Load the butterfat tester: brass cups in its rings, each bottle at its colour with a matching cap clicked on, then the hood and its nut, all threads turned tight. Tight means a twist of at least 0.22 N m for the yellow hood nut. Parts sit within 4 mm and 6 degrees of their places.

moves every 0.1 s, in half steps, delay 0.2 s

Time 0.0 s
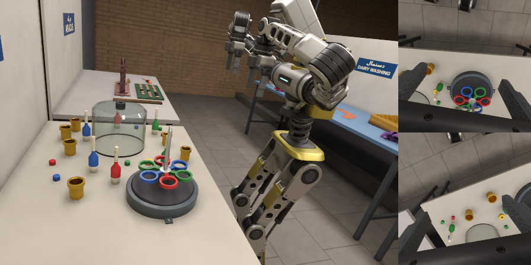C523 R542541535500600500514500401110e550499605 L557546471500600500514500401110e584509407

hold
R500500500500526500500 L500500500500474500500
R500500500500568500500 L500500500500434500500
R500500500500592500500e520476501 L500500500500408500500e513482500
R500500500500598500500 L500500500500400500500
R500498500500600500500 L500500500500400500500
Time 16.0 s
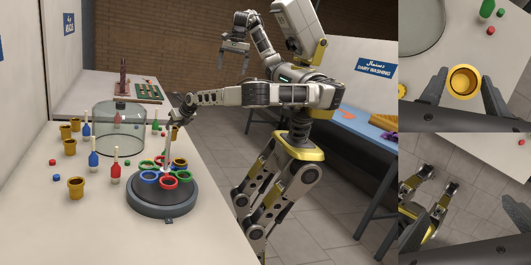C523 R542541535500600500416500554110e565482603 L488609511464582545578500563050e553540435

L537466402500502500500e555478416
L535468401e560486418
L533472401501504498500e567490424
L532470400
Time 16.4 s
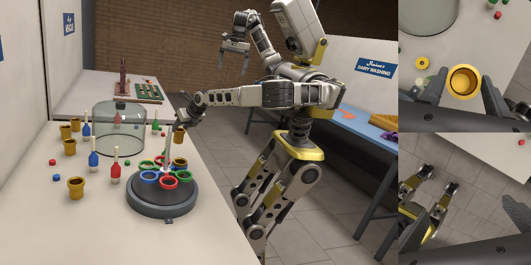C523 R542541535500600501416500554110e565482603 L496602489464582545579501562050e564535416

L530472399
L527472400
L522476397500502500500
L516480396
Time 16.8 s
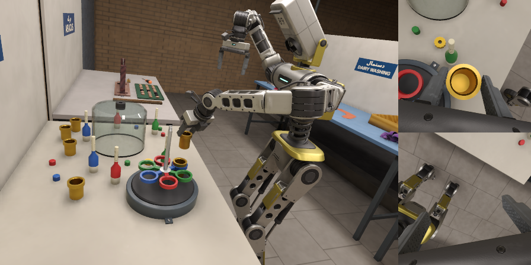C523 R542541535500600500416500554110e565482603 L503596468465582546580500561050e580534403

L506484394
L497490394e536504482
L482500395e514504494
L469512400500498500500e495508502
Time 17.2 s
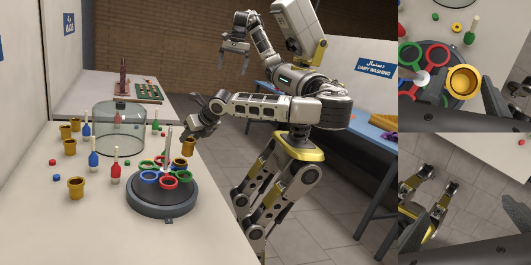C523 R542541535500600501416500554110e565482603 L504593444466582546580500560050e591535397

L458522410499496502500
L453526423497494501500
L460524445
L470518465
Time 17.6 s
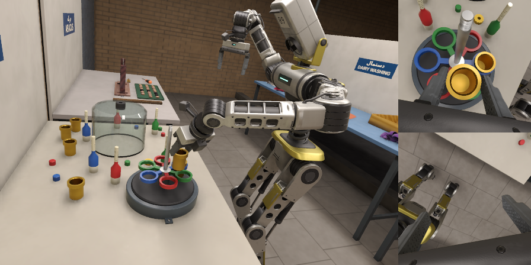C523 R542541535500600501416500554110e565482603 L496597424465582545579500562050e587538398

L486508484500498500500
L496502496
hold
hold
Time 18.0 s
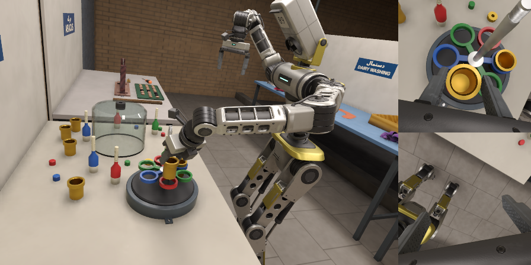C523 R542541535500600501416500554110e565482603 L492599420464582545578500563050e583540401

L502508501
L503514499
L503518499
L500520500
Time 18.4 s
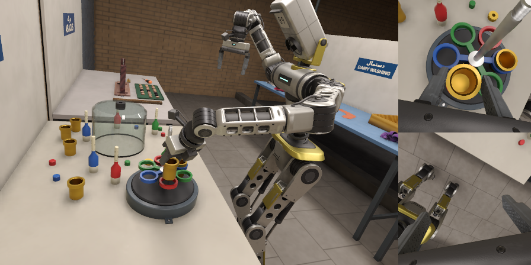C523 R542541535500600501416500554110e565482603 L493601420464582545578500563050e583541401

L499526502
L500532500
L500536500
L500538500
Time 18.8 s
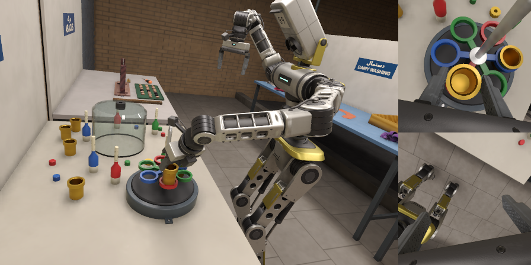C523 R542541535500600501416500554110e565482603 L493607420464582545578500563050e582543402

L500532500
L501526498
L500516500
L499510502499500502510
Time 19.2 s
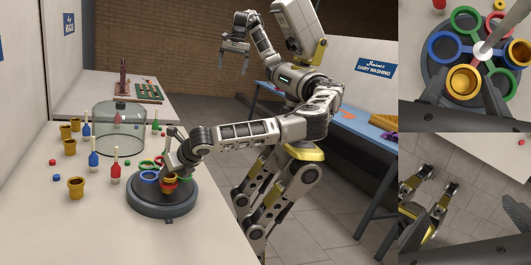C523 R542541535500600501416500554110e565482603 L493614420464582545578500563050e581547403

hold
L501500498500500500500
hold
L500500500
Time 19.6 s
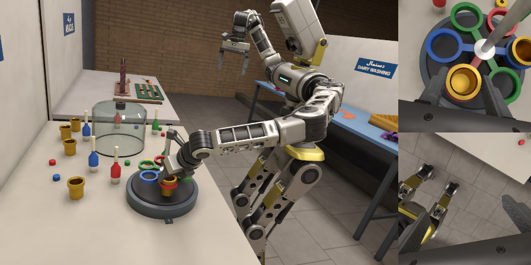C523 R542541535500600501416500554110e565482603 L493615420464582544578500563050e581548403

hold
hold
hold
hold
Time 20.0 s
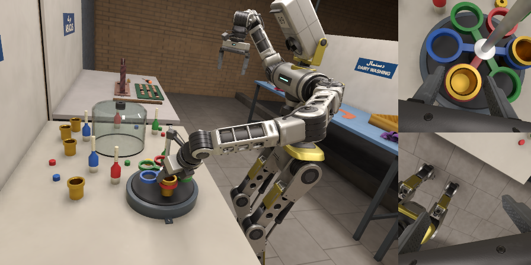C523 R542541535500600501416500554110e565482603 L493615420464582544578500563060e581548403

hold
L500484500
L501464503
L496442518498506499500
L490430538496512496500
L484426559494516495500e475452514
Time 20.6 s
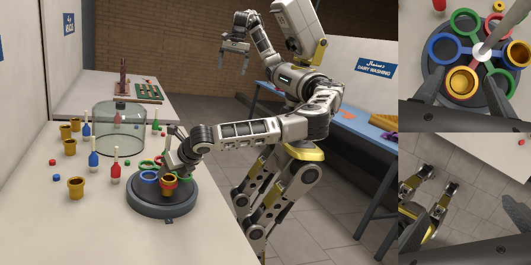C523 R542541535500600501416500554110e565482603 L492608421465582545579500562060e581544402

L482428572492516494500e467456522
L482434578490518493500e460460532
L483442581488518492500
L484448586486518493500
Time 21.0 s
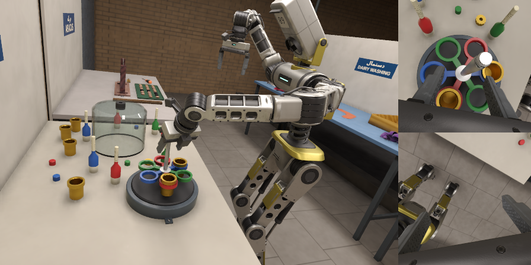C523 R542541535500600501416500554110e565482603 L489593436474586543586500551060e574535407

L489454590484518492500
L496462594484518492500
L501470597486516493500
L507476595490512497500
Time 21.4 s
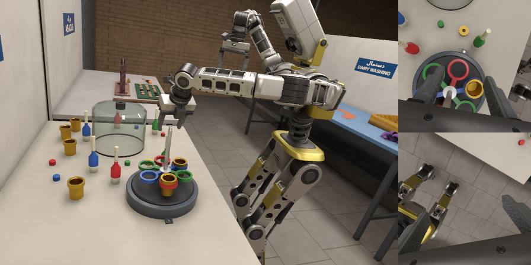C523 R542541535500600501416500554110e565482603 L486582455485592535592500539060e564528417

L508480587494510499500
L507486566500508500500
L506490546503506499500
L503494521
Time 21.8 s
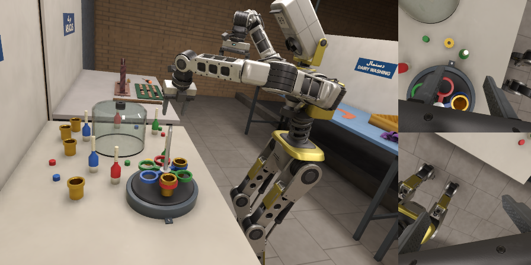C523 R542541535500600501416500554110e565482603 L488578474489594532595500531060e559524425

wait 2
L500500500
B501500500
B508500501
B520500504
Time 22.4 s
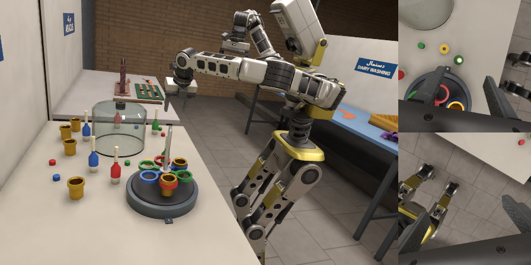C523 R542541535500600501416500554110e565482603 L488577476490594533595500530060e559523426

B534500506
L494504499500500500500 B546500508
B555501509
B559501510
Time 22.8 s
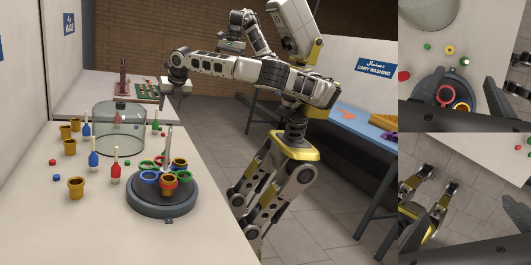C523 R532541532500600500415499553110e551482600 L479577473489594532595500532060e547524423

B560501510
B556500510
B550500509
B540500507
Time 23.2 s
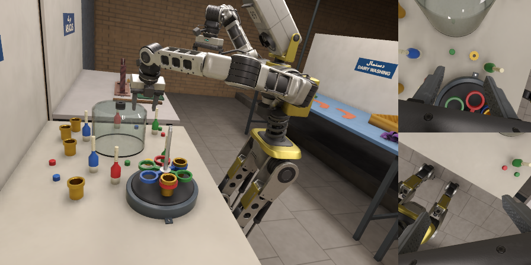C523 R506541525500600501413500550110e523482594 L454577465488594532594500535060e524523417

B527500505
B512500502
B502500501
B499500502
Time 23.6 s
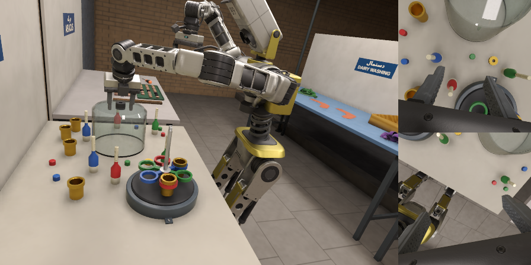C523 R490541521500600501412500548110e509482590 L440578459488594532593500536060e513524414

B499500503
B500500505
B500500507
B501500508
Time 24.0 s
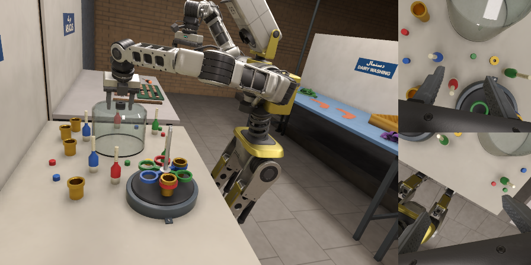C523 R490541521500600501412500548110e508482590 L441577459487594532593500537060e515524413

B501500509
B500500511
B500500512
B500500513
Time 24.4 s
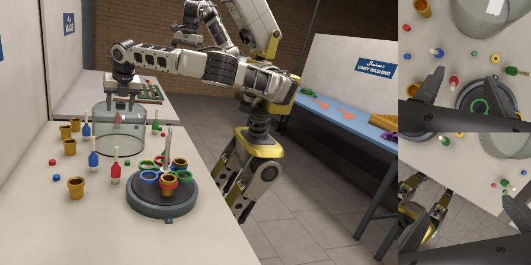C523 R490541518500600501411500545110e506482588 L442577455486594531592500539060e517523412

B500500514
B500500515
B500500516
B500500517
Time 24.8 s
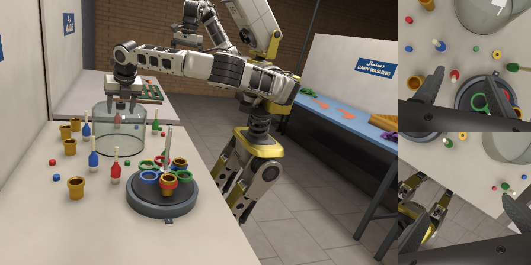C523 R490541515500600501409500542110e503482585 L445577450485594531590500543060e522524409

B500500517
B500500517
B500500517
B500500517
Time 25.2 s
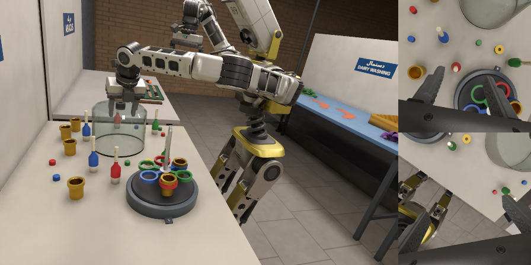C523 R490541510500600501407500537110e499482581 L448577443483594530588500548060e527524407

B500500517
B500500517
B500500517
B500500517
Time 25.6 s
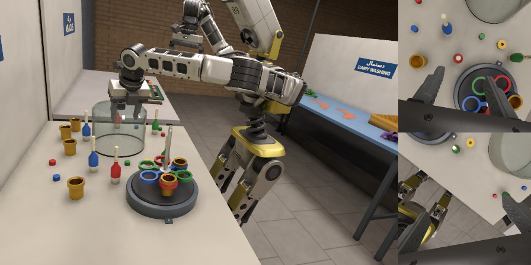C523 R490541506500600501405500532110e496482577 L452577436482594529585500552060e533524404

B500500516
B500500514
B500500513
B500500513
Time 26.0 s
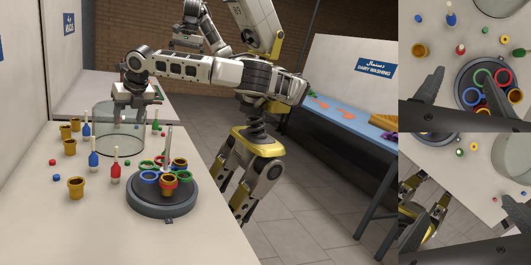C523 R491541502500600501404500527110e493482573 L456577430480594528582500557060e538524402

B500500512
B500500510
B500500508
B500500507
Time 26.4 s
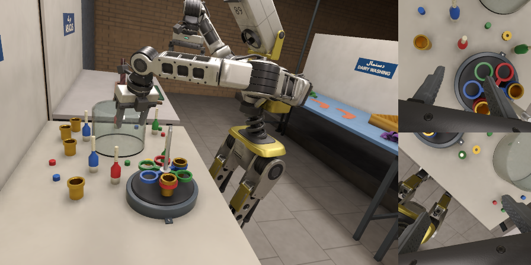C523 R491541499500600501403500524110e491482570 L459577426479594527580500560060e542524401

B500500506
B500500505
hold
hold
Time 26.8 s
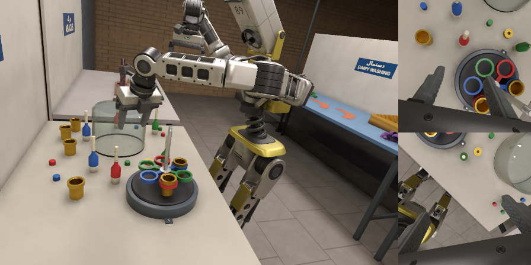C523 R491541497500600500402500522110e490482569 L461577424479594527579500561060e544524400

hold
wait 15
R500504500 L500504500
R500514500e500514500 L500514500e500514500
R500528500e500530500 L500528500e500530500
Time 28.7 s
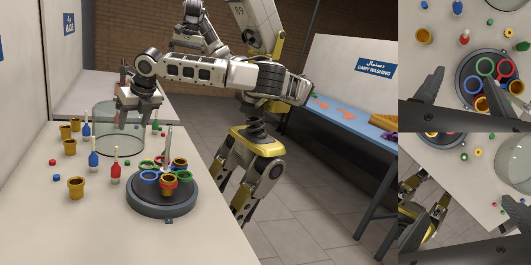C523 R492541497500600500402500521110e490482569 L461577423479594527579500561060e544524400

R500542500e500540500 L500542500e500540500
R500552500e498544499 L500552500e500546500
R500550500e498544499 L500550500e500546500
R500542500e500542500 L500542500e500542500
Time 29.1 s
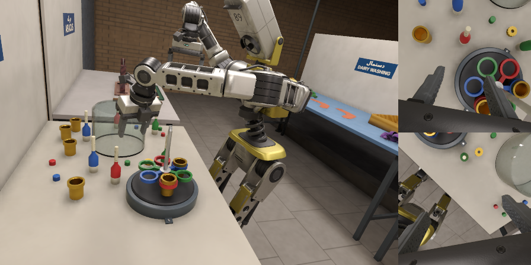C523 R492550497500600500402500521110e489490568 L461586423479594527579500561060e544532400

R500540500e500542500 L500540500e500540500
R500540500e500542500 L500540500e500542500
R500540500e500542500 L500540500e500542500
R500540500e500542500 L500542500e500542500
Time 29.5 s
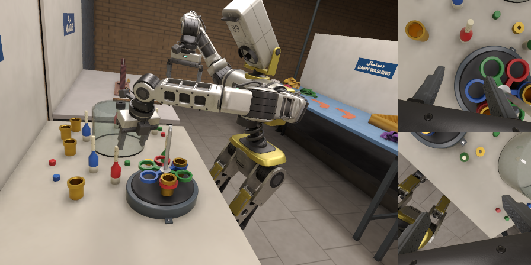C523 R492559497500600500402500521110e489499568 L461596423479594527579500561060e544541400

R500536500e502540501 L500536500e500538500
R500522500e504532502 L500522500e500530500
R500508500
hold
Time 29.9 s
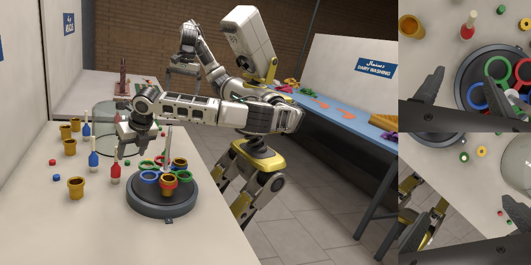C523 R492567497500600500402500521110e490508569 L461603423479594527579500561060e544549400

R500500500
hold
hold
L496492507500496500500
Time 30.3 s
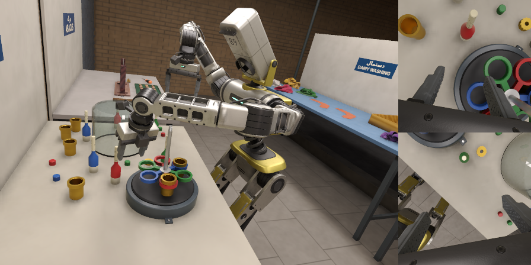C523 R491567497500600500402500521110e490508569 L461603423479594527579500561060e544550400

L491478513500492500500
L483460525500486500500
L477448533500478500500
L472438539500474500500
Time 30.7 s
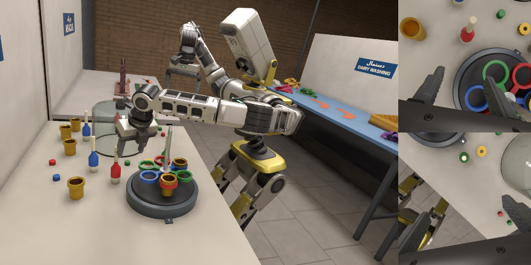C523 R492567497500600501402500521110e490508569 L459598426477594526575500566060e543547402

L470432543500474500500
L472434542500476500500
L475442537500478500500
L482458527500482500500
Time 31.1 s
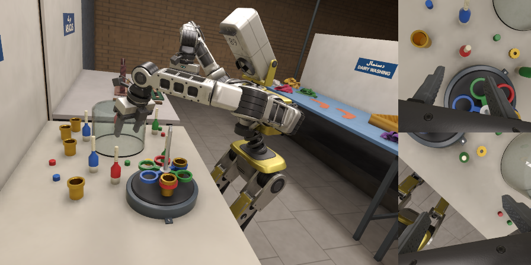C523 R491567497500600500402500521110e490508569 L453584435473594521561500579060e538539410

L487472518500488500500
L494486508
hold
hold
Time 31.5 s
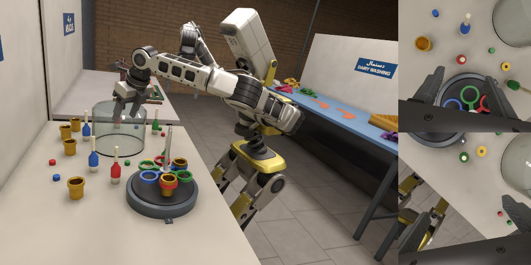C523 R491567497500600500402500521110e490508569 L450577440471594518553500585060e536536415

B499500501
B494500507
B488500514
B488500514
B494500509
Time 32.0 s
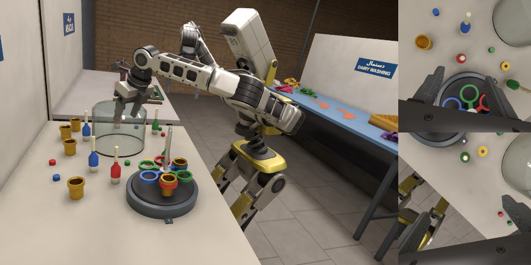C523 R494567496500600500402500519110e491508568 L453577438471594518552500586060e540536415

B500500512
B502500523
B502500537
L504500497 B501500549
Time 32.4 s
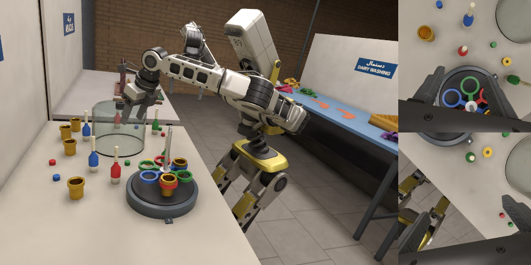C523 R496567493500600500401500515110e489508565 L458577433470594516548500588060e546536414

R501500498 B501500560
L501500498 B502500567
B502500572
L501500498500498500500 B502500573
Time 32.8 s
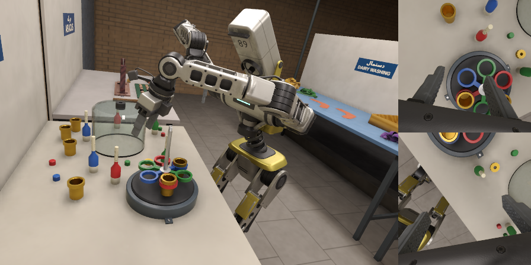C523 R501567478500600500400500497110e481508548 L474577413468594511532500595060e563536409

B502500572
B502500568
B502500562
R500500500 L499500502 B501500552
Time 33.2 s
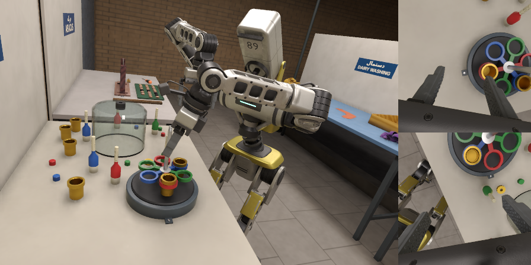C523 R510567462499600500403500476110e476508525 L498577392466594503509500600060e586536408

B501500541
L496500503 B501500528
B501500514
R497500501 L497500501500502500500
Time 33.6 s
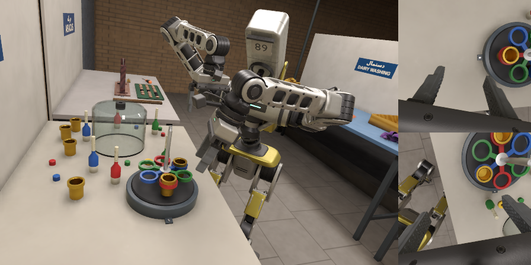C523 R517567453499600500407500463110e475508511 L514577382466594499496500600060e599536410

hold
R499500502
L500500500
hold
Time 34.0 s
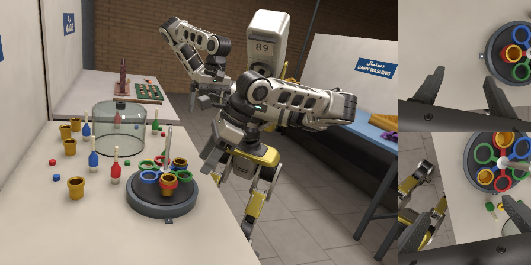C523 R517567453499600500407500463110e475508511 L515577382466594499497500600060e600536410

hold
R484508497
R466518492
R441532484498502499500
R421542479498504499500
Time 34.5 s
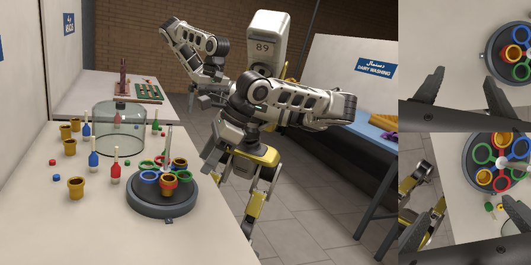C523 R513569452499600500407500463110e473510511 L515577382466594499497500600060e600536410

R411550476496504498500
R409554473495504497500
R408556470494504499500e469538509
R409556468492504498460e468544506
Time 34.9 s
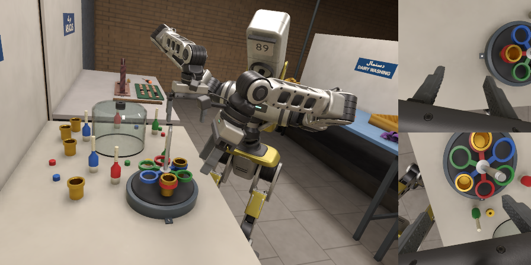C523 R495579447501600498406500465110e464519513 L515577382466594499497500600060e600536410

R410554465488504496460e465552507
R410556465487504496473e462564508
R411556463484506497500e467562508
R410554460482506496500
